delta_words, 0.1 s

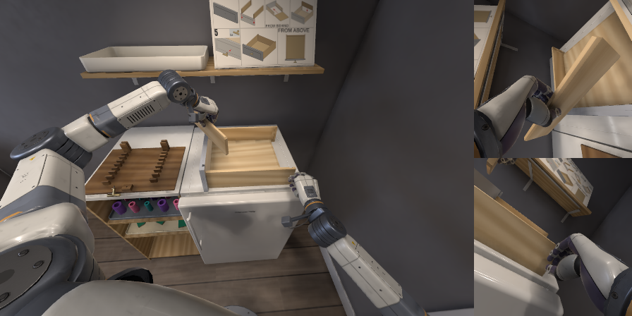R 218 510 401, -4 71 71, -4 -71 70, 6, tips 15 37 125, 21 58 126, 4 57 125, -13 58 122, -27 60 109. L -123 351 587, -21 91 35, -87 -1 -49, 5, tips 16 -32 124, 23 -54 126, 3 -52 126, -12 -51 120, -27 -48 109. Base. Head 22 43. Camera 574, 0 68 73, 100 0 0

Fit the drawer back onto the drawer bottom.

R right 0 tipaway 0 open 1t500500500i500500500m500500500r500500500l500500500 L right 59 down 1 away 3 cw 7 tipleft 1 close 5t502466484i496521490m503514492r500502499l500501500 B500500500
